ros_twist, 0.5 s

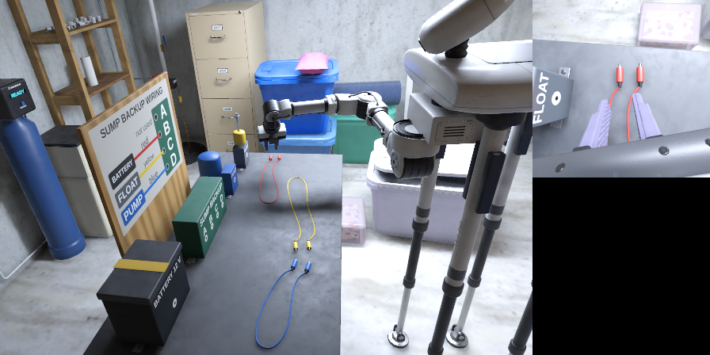R 676 -428 89, 7 -46 -89, -99 -17 0, 30. Base. Camera 618 986 776, 5 -86 -51, -100 -2 -7

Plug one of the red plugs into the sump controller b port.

twist: {linear: {x: 0.015, y: -0.082, z: -0.065}, angular: {x: -0.01, y: 0.01, z: -0.34}}
gripper: {position: 0.030}
cmd_vel: {linear: {x: 0.000, y: 0.000}, angular: {z: 0.000}}
